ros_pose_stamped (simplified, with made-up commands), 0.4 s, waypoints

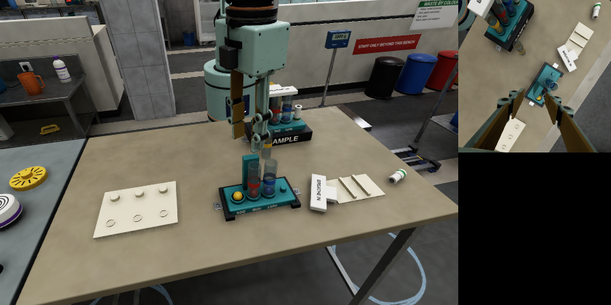R 773 -134 1051, 1 -1 -100, 92 40 1, 60. Base. Camera 1230 -269 1369, -77 15 -61, 21 98 -2
pose: {position: {x: 0.7732, y: -0.1338, z: 1.0509}, orientation: {x: 0.548, y: 0.836, z: 0.000, w: 0.005}}
gripper: {position: 0.0599}
base: {forward: 0.0000, left: 0.0000, turn_left: 0.000}

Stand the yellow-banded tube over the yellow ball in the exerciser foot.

pose: {position: {x: 0.6746, y: -0.0563, z: 1.0449}, orientation: {x: 0.350, y: 0.937, z: 0.002, w: 0.001}}
base: {forward: -0.0001, left: 0.0000, turn_left: 0.000}
